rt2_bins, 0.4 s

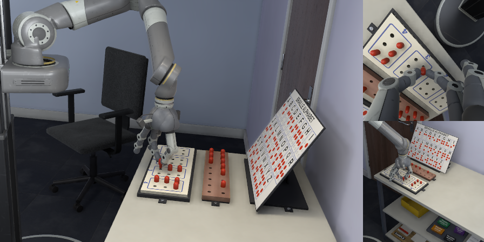R 459 -242 884, 0 0 -100, -44 90 0, 9, tips 0 -18 175, 30 98 176, 0 15 178, -30 98 175. Camera 199 -1419 1426, 25 91 -32, 97 -24 7

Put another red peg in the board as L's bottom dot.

0 128 128 127 128 128 128 255 128 128 128 128 128 128 128 128 128 128 128 128
